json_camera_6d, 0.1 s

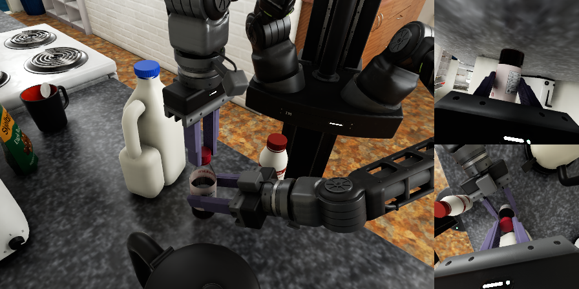R -26 14 512, -1 76 65, -65 49 -59, 29. L -30 92 581, -84 0 55, -45 58 -69, 51. Camera 512, 2 -76 -65
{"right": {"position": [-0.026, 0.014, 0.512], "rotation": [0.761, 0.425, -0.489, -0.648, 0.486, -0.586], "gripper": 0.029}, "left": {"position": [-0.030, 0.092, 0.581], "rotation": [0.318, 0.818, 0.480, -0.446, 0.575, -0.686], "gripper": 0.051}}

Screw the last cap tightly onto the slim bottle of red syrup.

{"right": {"position": [-0.026, 0.015, 0.513], "rotation": [0.582, 0.534, -0.614, -0.813, 0.363, -0.455], "gripper": 0.019}, "left": {"position": [-0.030, 0.092, 0.581], "rotation": [0.321, 0.818, 0.478, -0.445, 0.576, -0.686], "gripper": 0.045}}
